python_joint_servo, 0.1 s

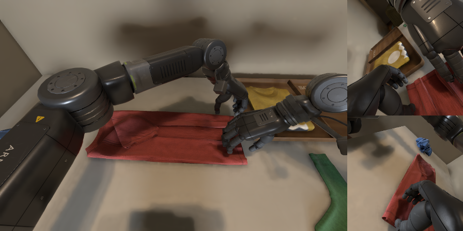R joints 104 70 -86 121 118 -64 -44, 402 -174 838, 0 0 -100, 0 100 0, 49, tips 14 15 124, 21 79 125, 4 79 125, -13 80 121, -28 81 109. L joints 105 -5 -88 58 108 -61 -31, 544 -169 837, 0 0 -100, 0 100 0, 49, tips 15 -15 124, 21 -79 125, 4 -79 126, -13 -80 122, -28 -82 109. Torso joints 139. Base. Head 0 36. Camera 200 25 1210, 65 -2 -76, 0 -100 2
right.servo_j([1.816, 1.214, -1.504, 2.110, 2.052, -1.122, -0.764])
right.gripper.move(0.049)
right.move_thumb(0.014, 0.015, 0.124)
right.move_index(0.021, 0.079, 0.125)
right.move_middle(0.004, 0.079, 0.125)
right.move_ring(-0.013, 0.080, 0.121)
right.move_little(-0.028, 0.081, 0.109)
left.servo_j([1.840, -0.088, -1.533, 1.009, 1.891, -1.065, -0.547])
left.gripper.move(0.049)
left.move_thumb(0.015, -0.015, 0.124)
left.move_index(0.021, -0.079, 0.125)
left.move_middle(0.004, -0.079, 0.126)
left.move_ring(-0.013, -0.080, 0.122)
left.move_little(-0.028, -0.082, 0.109)
torso.move(0.139)
base.move(0.000, 0.000, 0.000)
head.move(-0.002, 0.621)

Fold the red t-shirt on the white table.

right.servo_j([1.800, 1.224, -1.505, 2.107, 2.057, -1.109, -0.786])
right.move_thumb(0.015, 0.015, 0.124)
right.move_ring(-0.013, 0.079, 0.121)
left.servo_j([1.839, -0.102, -1.540, 0.997, 1.886, -1.069, -0.543])
left.gripper.move(0.050)
left.move_index(0.021, -0.078, 0.125)
left.move_ring(-0.012, -0.080, 0.122)
left.move_little(-0.028, -0.081, 0.109)
